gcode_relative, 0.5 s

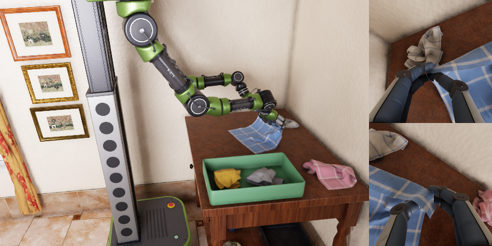R 747 -91 873, 69 5 -72, 43 -83 36, 0, tips 0 -3 141, 12 4 144, -12 6 144. L 732 143 874, 69 5 -72, -31 -88 -36, 0, tips 0 3 144, 12 -2 146, -12 -1 146. Base. Camera 90 -1291 1542, 12 89 -43, 99 -15 -5

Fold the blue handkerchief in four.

T1 G91 G1 X33.0 Y3.8 Z-6.1 A0.0 B0.0 C3.1 S0.6
T2 G91 G1 X20.3 Y2.7 Z-6.6 A0.1 B0.1 C2.6 S0.0
